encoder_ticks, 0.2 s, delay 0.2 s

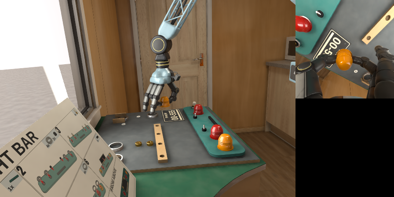R joints 7 39 -1 106 2 34 -58, 705 -89 93, 1 0 -100, 66 75 1, 38, tips 0 -33 157, 30 97 176, 0 28 160, -30 94 177. Torso joints 591. Base. Camera 550 847 381, 24 -94 -26, -97 -22 -9
2125,2492,2031,3254,2070,2437,1384,38,0,-33,157,30,97,176,0,28,160,-30,94,177,591,0,0,2048

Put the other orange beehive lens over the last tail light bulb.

2171,2449,1980,3353,2132,2390,1443,23,0,-26,154,30,97,176,0,16,156,-30,94,177,591,0,0,2048
